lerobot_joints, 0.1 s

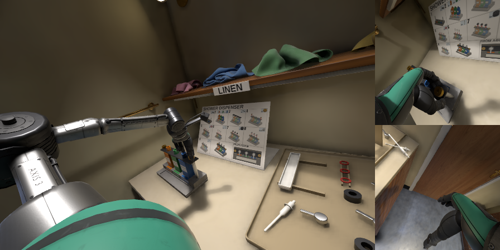R joints 37 55 -10 144 47 -101 47, 447 -217 94, 0 0 -100, 100 1 0, 96, tips 15 -12 123, 21 106 124, 4 106 125, -13 107 122, -28 104 102. L joints 59 136 -53 120 82 -61 78, 337 608 149, 1 -1 -100, -31 -95 1, 34, tips 15 -22 124, 24 -71 125, 6 -71 125, -10 -40 65, -22 -39 58. Torso joints 122. Base. Head 67 9. Camera 176 85 439, 32 91 -27, 88 -39 -27
{"right_j1.pos": 36.9, "right_j2.pos": 54.6, "right_j3.pos": -9.8, "right_j4.pos": 144.0, "right_j5.pos": 47.1, "right_j6.pos": -101.2, "right_j7.pos": 46.7, "right_grip.pos": 100, "right_thumb_x.pos": 15.0, "right_thumb_y.pos": -12.0, "right_thumb_z.pos": 123.1, "right_index_x.pos": 21.1, "right_index_y.pos": 105.6, "right_index_z.pos": 124.2, "right_middle_x.pos": 4.0, "right_middle_y.pos": 106.3, "right_middle_z.pos": 125.3, "right_ring_x.pos": -12.5, "right_ring_y.pos": 106.7, "right_ring_z.pos": 121.6, "right_little_x.pos": -28.1, "right_little_y.pos": 104.4, "right_little_z.pos": 102.2, "left_j1.pos": 59.0, "left_j2.pos": 136.2, "left_j3.pos": -52.5, "left_j4.pos": 119.9, "left_j5.pos": 82.0, "left_j6.pos": -60.9, "left_j7.pos": 77.8, "left_grip.pos": 36, "left_thumb_x.pos": 15.1, "left_thumb_y.pos": -22.0, "left_thumb_z.pos": 123.8, "left_index_x.pos": 23.9, "left_index_y.pos": -71.1, "left_index_z.pos": 125.4, "left_middle_x.pos": 6.5, "left_middle_y.pos": -71.5, "left_middle_z.pos": 125.4, "left_ring_x.pos": -9.9, "left_ring_y.pos": -40.5, "left_ring_z.pos": 64.9, "left_little_x.pos": -21.9, "left_little_y.pos": -39.5, "left_little_z.pos": 58.3, "t1.pos": 122.3, "forward.pos": 0.0, "left.pos": 0.0, "turn_left.pos": 0.0, "pan.pos": 67.0, "tilt.pos": 9.5}

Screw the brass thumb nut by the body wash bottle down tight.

{"right_j1.pos": 37.1, "right_j2.pos": 54.5, "right_j3.pos": -10.0, "right_j4.pos": 143.9, "right_j5.pos": 47.1, "right_j6.pos": -101.2, "right_j7.pos": 46.7, "right_grip.pos": 100, "right_thumb_x.pos": 14.9, "right_thumb_y.pos": -12.0, "right_thumb_z.pos": 123.1, "right_index_x.pos": 21.1, "right_index_y.pos": 105.6, "right_index_z.pos": 124.3, "right_middle_x.pos": 3.9, "right_middle_y.pos": 106.3, "right_middle_z.pos": 125.3, "right_ring_x.pos": -12.6, "right_ring_y.pos": 106.7, "right_ring_z.pos": 121.6, "right_little_x.pos": -28.1, "right_little_y.pos": 104.3, "right_little_z.pos": 102.2, "left_j1.pos": 46.5, "left_j2.pos": 130.1, "left_j3.pos": -40.9, "left_j4.pos": 114.0, "left_j5.pos": 84.3, "left_j6.pos": -80.8, "left_j7.pos": 105.9, "left_grip.pos": 35, "left_thumb_x.pos": 15.2, "left_thumb_y.pos": -21.3, "left_thumb_z.pos": 124.3, "left_index_x.pos": 23.9, "left_index_y.pos": -70.8, "left_index_z.pos": 125.6, "left_middle_x.pos": 6.4, "left_middle_y.pos": -70.7, "left_middle_z.pos": 125.6, "left_ring_x.pos": -9.9, "left_ring_y.pos": -40.5, "left_ring_z.pos": 66.0, "left_little_x.pos": -21.7, "left_little_y.pos": -39.5, "left_little_z.pos": 58.5, "t1.pos": 122.3, "forward.pos": 0.0, "left.pos": 0.1, "turn_left.pos": 0.0, "pan.pos": 66.9, "tilt.pos": 9.5}
